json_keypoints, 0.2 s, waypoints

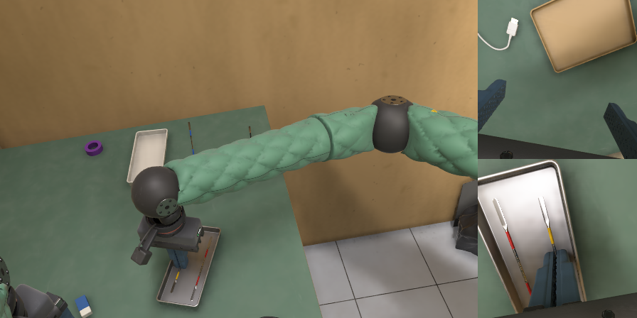R 891 -34 17, 0 0 -100, 97 23 0, 2. L 869 282 216, 0 0 -100, 0 100 0, 110. Camera 462 375 826, 38 -61 -69, -89 -44 -11
{"right": {"points": [891.0, -33.8, 136.8, 880.7, -36.6, 16.7, 902.0, -31.6, 16.8]}, "left": {"points": [869.6, 282.2, 336.2, 869.3, 347.2, 216.2, 869.4, 217.2, 216.2]}}

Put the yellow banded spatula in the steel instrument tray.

{"right": {"points": [891.5, -34.1, 136.7, 876.4, -37.9, 16.6, 907.3, -30.6, 16.7]}, "left": {"points": [869.6, 282.2, 336.1, 869.4, 347.2, 216.0, 869.4, 217.2, 216.1]}}
